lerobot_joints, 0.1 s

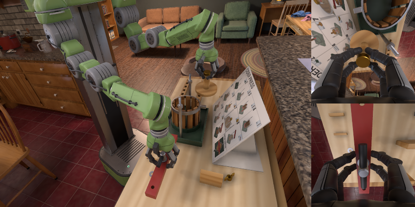R joints 5 42 32 22 141 117 117, 672 -244 121, 0 1 -100, 94 34 0, 29, tips 18 -22 145, 18 23 146, -18 23 146, -18 -22 146. L joints -7 30 67 16 52 -153 75, 620 185 274, -2 20 -98, -99 -15 -1, 5, tips 19 11 145, 18 -10 146, -18 -10 145, -18 11 145. Torso joints 719. Base. Camera 956 -526 668, -58 58 -58, 75 65 -11
{"right_j1.pos": 4.5, "right_j2.pos": 41.6, "right_j3.pos": 31.6, "right_j4.pos": 21.8, "right_j5.pos": 141.3, "right_j6.pos": 116.5, "right_j7.pos": 116.6, "right_grip.pos": 23, "right_thumb_x.pos": 18.4, "right_thumb_y.pos": -22.0, "right_thumb_z.pos": 145.4, "right_index_x.pos": 18.4, "right_index_y.pos": 23.1, "right_index_z.pos": 145.6, "right_middle_x.pos": -18.4, "right_middle_y.pos": 23.0, "right_middle_z.pos": 145.7, "right_ring_x.pos": -18.4, "right_ring_y.pos": -22.1, "right_ring_z.pos": 145.9, "left_j1.pos": -6.6, "left_j2.pos": 30.2, "left_j3.pos": 66.9, "left_j4.pos": 16.2, "left_j5.pos": 52.0, "left_j6.pos": -153.1, "left_j7.pos": 74.6, "left_grip.pos": 4, "left_thumb_x.pos": 18.8, "left_thumb_y.pos": 11.1, "left_thumb_z.pos": 145.5, "left_index_x.pos": 18.4, "left_index_y.pos": -9.8, "left_index_z.pos": 145.5, "left_middle_x.pos": -18.4, "left_middle_y.pos": -9.7, "left_middle_z.pos": 145.5, "left_ring_x.pos": -18.4, "left_ring_y.pos": 10.9, "left_ring_z.pos": 145.4, "t1.pos": 719.5, "forward.pos": 0.0, "left.pos": 0.0, "turn_left.pos": 0.0}

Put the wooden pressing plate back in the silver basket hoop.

{"right_j1.pos": 4.5, "right_j2.pos": 41.0, "right_j3.pos": 32.6, "right_j4.pos": 21.9, "right_j5.pos": 141.0, "right_j6.pos": 117.2, "right_j7.pos": 116.3, "right_grip.pos": 12, "right_thumb_x.pos": 18.4, "right_thumb_y.pos": 5.5, "right_thumb_z.pos": 132.4, "right_index_x.pos": 18.4, "right_index_y.pos": -18.4, "right_index_z.pos": 123.0, "right_middle_x.pos": -18.4, "right_middle_y.pos": -18.4, "right_middle_z.pos": 123.1, "right_ring_x.pos": -18.4, "right_ring_y.pos": 18.4, "right_ring_z.pos": 123.4, "left_j1.pos": -9.7, "left_j2.pos": 29.0, "left_j3.pos": 74.3, "left_j4.pos": 10.5, "left_j5.pos": 59.2, "left_j6.pos": -151.1, "left_j7.pos": 80.2, "left_grip.pos": 0, "left_thumb_x.pos": 17.7, "left_thumb_y.pos": 5.7, "left_thumb_z.pos": 143.3, "left_index_x.pos": 21.4, "left_index_y.pos": -1.3, "left_index_z.pos": 141.5, "left_middle_x.pos": -15.4, "left_middle_y.pos": -4.2, "left_middle_z.pos": 143.5, "left_ring_x.pos": -15.4, "left_ring_y.pos": 3.4, "left_ring_z.pos": 142.4, "t1.pos": 719.6, "forward.pos": -0.1, "left.pos": 0.1, "turn_left.pos": 0.0}
